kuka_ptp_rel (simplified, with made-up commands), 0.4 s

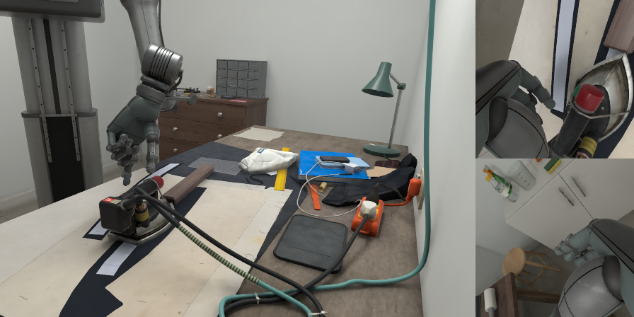R joints -8 55 110 27 -44 130, 595 -556 310, 78 49 -39, 33 -85 -42, 114, tips 18 -13 147, 25 124 148, 5 125 149, -15 125 145, -33 123 122. L joints 2 9 113 34 -104 -144, 487 249 129, 65 -8 -75, 66 55 51, 50, tips 18 -9 148, 18 -102 149, 7 -52 88, -12 -48 78, -26 -47 71. Torso joints 919. Camera 1166 246 375, -90 31 -30, 31 95 4

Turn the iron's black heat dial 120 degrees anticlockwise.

R: PTP_REL {A1 -0.01, A2 0.03, A3 -0.06, A4 0.06, A5 0.07, A6 -0.02}
L: PTP_REL {A1 -1.85, A2 11.79, A3 6.59, A4 19.20, A5 7.25, A6 16.27}
L: GRIP(49.7)
